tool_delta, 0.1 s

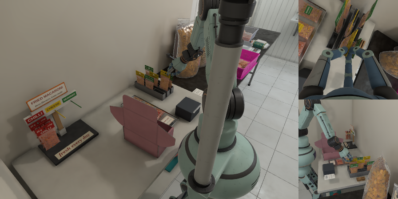R 139 663 1106, -48 81 32, 64 8 76, 0, tips 0 -9 147, 6 4 146, -6 4 146. Base. Camera 837, 1 62 78, 100 -1 0

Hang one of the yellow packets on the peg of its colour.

R529496459500500500500t500509496i490493494m511493493 B500500500
